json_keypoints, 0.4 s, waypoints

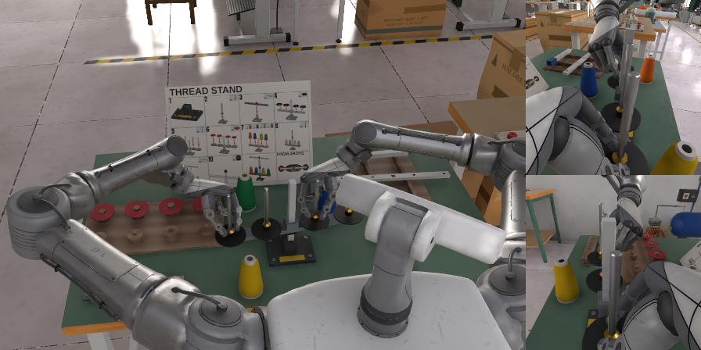R 561 -21 122, -50 17 -85, 29 96 1, 8, tips 16 32 133, 18 65 134, 7 48 74, -11 44 66. L 544 186 119, -55 -27 -79, -46 89 2, 9, tips 15 -31 134, 17 -64 135, 7 -48 68, -12 -47 60. Base. Camera -358 210 1028, 76 -9 -64, -12 -99 -1
{"right": {"points": [621.5, -41.2, 224.2, 557.3, -34.9, 122.0, 565.7, -7.8, 122.4], "thumb": [15.6, 31.9, 133.2], "index": [17.9, 65.1, 134.0], "middle": [6.9, 47.8, 74.1], "ring": [-10.7, 43.8, 66.5]}, "left": {"points": [610.3, 218.1, 213.4, 537.2, 198.6, 119.1, 550.3, 173.1, 118.6], "thumb": [15.4, -31.3, 134.2], "index": [17.2, -64.0, 135.2], "middle": [7.4, -48.3, 68.1], "ring": [-11.6, -47.1, 60.0]}, "base": [0.0, 0.0, 0.000]}

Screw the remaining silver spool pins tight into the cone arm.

{"right": {"points": [629.6, -42.8, 232.5, 562.9, -42.1, 130.8, 575.2, -4.3, 130.7], "thumb": [14.8, 25.7, 134.5], "index": [15.9, 76.6, 136.1], "middle": [6.9, 47.0, 77.4], "ring": [-10.8, 43.8, 71.5]}, "left": {"points": [615.3, 221.7, 222.8, 540.3, 205.4, 128.6, 557.3, 171.5, 128.6], "thumb": [14.3, -25.6, 133.6], "index": [16.1, -74.2, 134.8], "middle": [7.4, -49.3, 72.1], "ring": [-11.6, -45.1, 65.0]}, "base": [0.4, 0.0, 0.000]}
